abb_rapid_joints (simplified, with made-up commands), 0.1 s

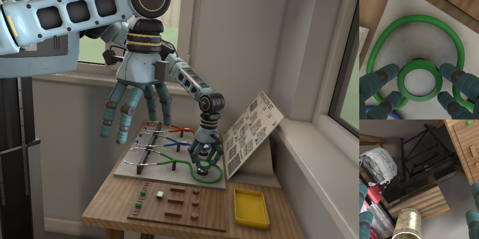R joints 81 17 -67 75 -104 108 144, 535 -68 334, 0 0 -100, 0 100 0, 112, tips 19 -66 131, 19 66 131, -19 66 131, -19 -66 131. L joints 40 65 -65 82 -108 66 -107, 444 422 48, 0 0 -100, -55 -83 0, 44, tips 20 30 131, 19 -30 131, -19 -29 131, -19 31 131. Torso joints 844. Base. Camera 869 -474 522, -49 81 -31, 83 54 9
T_ROB_R: MoveAbsJ [81.4,16.7,-66.7,74.7,-104.1,107.5,144.1], v10, fine, tool0;
T_ROB_R: g_MoveTo 111.7;
T_ROB_R: Set_thumb [18.6,-65.8,131.2];
T_ROB_R: Set_index [18.6,65.7,131.2];
T_ROB_R: Set_middle [-18.6,65.7,131.2];
T_ROB_R: Set_ring [-18.6,-65.7,131.2];
T_ROB_L: MoveAbsJ [39.6,64.6,-64.6,81.9,-107.6,66.3,-107.3], v10, fine, tool0;
T_ROB_L: g_MoveTo 44.0;
T_ROB_L: Set_thumb [19.9,30.2,130.5];
T_ROB_L: Set_index [18.6,-30.0,130.8];
T_ROB_L: Set_middle [-18.6,-28.7,130.9];
T_ROB_L: Set_ring [-18.6,30.7,131.1];
Set_torso [844.1];
Set_base [0.0,0.0,0.0];

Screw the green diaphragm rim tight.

T_ROB_R: MoveAbsJ [81.4,16.8,-66.7,74.9,-104.0,107.5,144.2], v10, fine, tool0;
T_ROB_L: MoveAbsJ [39.8,67.8,-64.0,90.3,-107.1,66.7,-107.7], v400, fine, tool0;
T_ROB_L: g_MoveTo 49.0;
T_ROB_L: Set_thumb [19.4,32.0,130.5];
T_ROB_L: Set_index [18.6,-32.9,130.7];
T_ROB_L: Set_middle [-18.6,-32.2,130.9];
T_ROB_L: Set_ring [-18.6,32.6,131.1];
Set_base [0.0,0.1,0.0];
